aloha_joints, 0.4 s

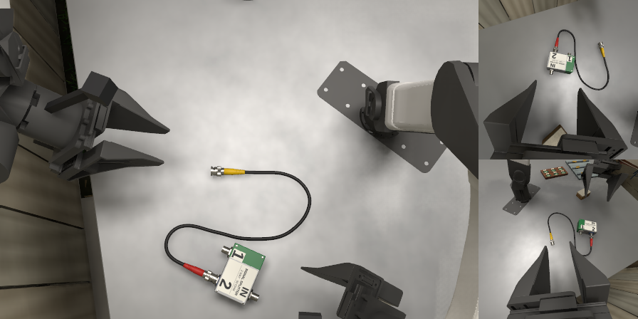R joints 39 27 90 41 41 100, 312 105 145, -28 75 -60, 82 51 25, 40. L joints -36 16 107 72 55 64, 351 350 97, 17 -59 -79, -97 -25 -2, 75. Camera 367 274 776, -16 -13 -98, -62 79 0
[-0.627, 0.283, 1.861, 1.253, 0.958, 1.113, 1.00, 0.678, 0.470, 1.570, 0.714, 0.710, 1.745, 0.53]

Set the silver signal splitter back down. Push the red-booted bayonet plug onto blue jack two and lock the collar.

done
